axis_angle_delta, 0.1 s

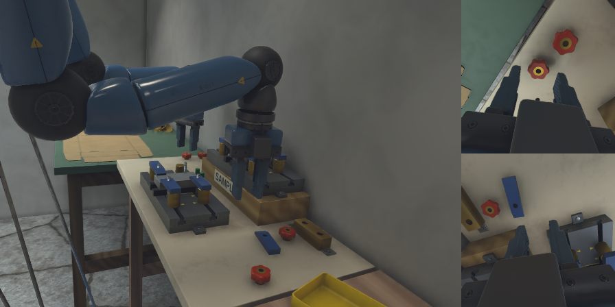R 448 -204 814, 0 1 -100, -99 14 0, 31. L 515 319 763, 0 0 -100, 42 -91 0, 48. Base. Camera 141 -702 1046, 45 85 -27, 89 -45 8

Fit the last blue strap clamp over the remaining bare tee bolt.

right position: 2.7 -3.6 -1.9; rotation: -0.32 -0.05 -0.95 2.1
left position: 0.0 0.0 0.0
base: 0.0 0.0 0.0
